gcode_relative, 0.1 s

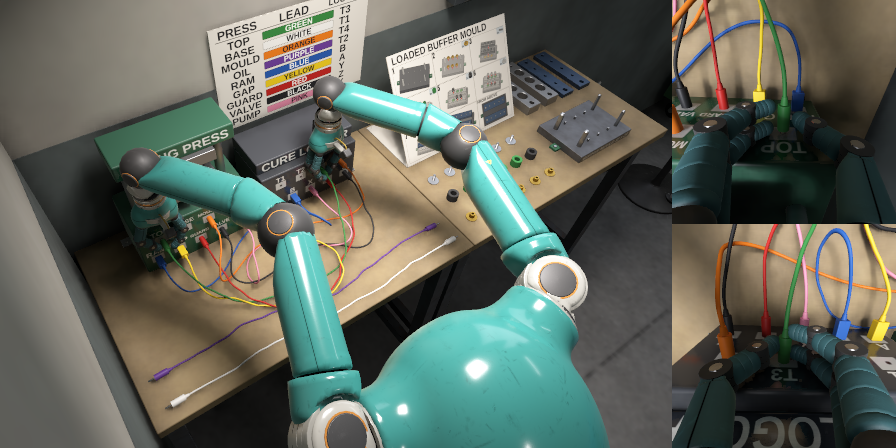R 661 -133 100, 1 1 -100, -10 99 1, 5, tips 0 -11 145, 12 11 146, -12 11 146. L 658 279 104, 4 1 -100, 0 100 1, 16, tips 0 16 146, 12 -16 147, -12 -18 147. Base. Camera -78 385 1025, 50 -38 -78, -56 -83 5

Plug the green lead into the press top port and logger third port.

T1 G91 G1 X1.6 Y0.3 Z-0.1 A0.0 B0.0 C0.0 S0.0
T2 G91 G1 X-2.7 Y0.0 Z-0.4 A0.2 B0.4 C-1.7 S16.9
T2 M100 (middle) 0.0 1.9 -0.2
